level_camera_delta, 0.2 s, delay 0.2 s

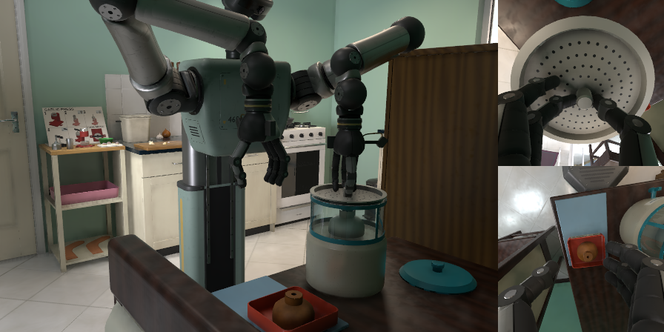R 20 199 921, 0 100 0, 85 0 52, 60, tips 0 -40 145, 23 40 146, 0 38 147, -23 40 146. L 248 248 1043, 0 100 -3, -5 -3 -100, 16, tips 0 22 146, 23 -36 147, 0 -12 143, -23 -35 146. Base. Camera 1252, 0 18 98, 100 0 0

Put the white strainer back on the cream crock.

R500500500t500500501i500500500m500500500r500500500 L500509500500500500486t500493497i500500500m500512494r500500500 B500500500
